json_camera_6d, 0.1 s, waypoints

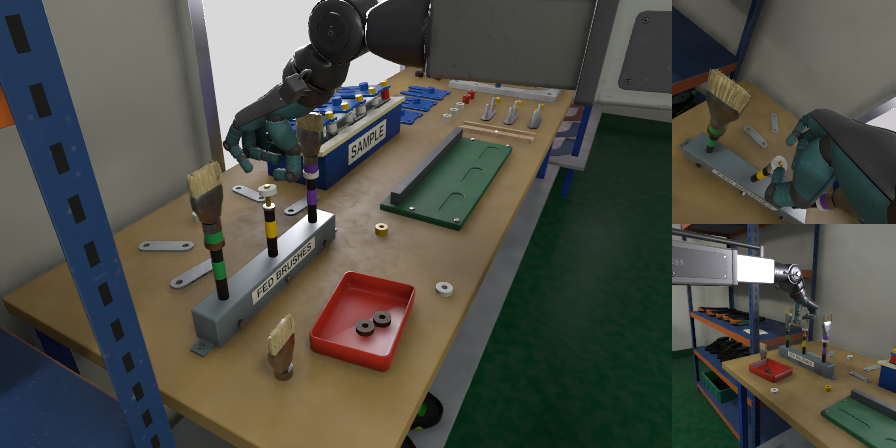R -98 -62 653, -3 87 49, -87 -26 42, 17, tips 17 22 104, 17 73 106, 6 37 88, -9 32 79, -18 32 70. Camera 480, 0 -85 -53
{"arm": {"position": [-0.098, -0.062, 0.653], "rotation": [-0.490, 0.413, -0.768, -0.871, -0.261, 0.416], "gripper": 0.017, "thumb": [0.017, 0.022, 0.104], "index": [0.017, 0.073, 0.106], "middle": [0.006, 0.037, 0.088], "ring": [-0.009, 0.032, 0.079], "little": [-0.018, 0.032, 0.070]}}

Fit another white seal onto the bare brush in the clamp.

{"arm": {"position": [-0.095, -0.074, 0.653], "rotation": [-0.490, 0.503, -0.712, -0.871, -0.255, 0.419], "gripper": 0.018, "thumb": [0.018, 0.023, 0.104], "index": [0.017, 0.073, 0.106], "middle": [0.006, 0.036, 0.087], "ring": [-0.009, 0.032, 0.078], "little": [-0.018, 0.032, 0.071]}}
